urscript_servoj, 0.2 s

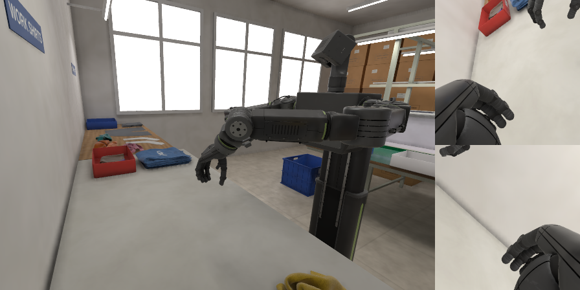R joints 69 58 -86 127 16 -70 82, 530 -180 222, 35 0 -94, 94 0 35, 45, tips 12 11 104, 18 68 105, 3 68 105, -11 69 102, -23 71 91. L joints 89 18 -91 59 -73 59 148, 634 28 260, -2 5 -100, -37 93 5, 39, tips 12 -13 104, 18 -65 105, 3 -65 105, -11 -65 102, -24 -67 92. Torso joints 792. Base. Camera 924 541 514, -49 -84 -24, -87 50 3
servoj([1.1978, 1.0089, -1.4956, 2.2123, 0.2751, -1.2272, 1.4370]) # right
rq_move(114) # right
set_thumb([0.012, 0.011, 0.104]) # right
set_index([0.018, 0.068, 0.105]) # right
set_middle([0.003, 0.068, 0.105]) # right
set_ring([-0.011, 0.069, 0.102]) # right
set_little([-0.023, 0.071, 0.091]) # right
servoj([1.5601, 0.3223, -1.5801, 1.0349, -1.2733, 1.0358, 2.5791]) # left
rq_move(131) # left
set_thumb([0.012, -0.013, 0.104]) # left
set_index([0.018, -0.065, 0.105]) # left
set_middle([0.003, -0.065, 0.105]) # left
set_ring([-0.011, -0.065, 0.102]) # left
set_little([-0.024, -0.067, 0.092]) # left
set_torso([0.792])
set_base([0.000, 0.000, 0.0000])

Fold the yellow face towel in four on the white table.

servoj([1.1972, 1.0115, -1.4955, 2.2111, 0.2756, -1.2226, 1.4368]) # right
servoj([1.5602, 0.3185, -1.5806, 1.0307, -1.2736, 1.0367, 2.5790]) # left
set_thumb([0.012, -0.014, 0.105]) # left
set_middle([0.004, -0.065, 0.105]) # left
set_little([-0.024, -0.066, 0.092]) # left
set_base([-0.002, 0.008, 0.0000])
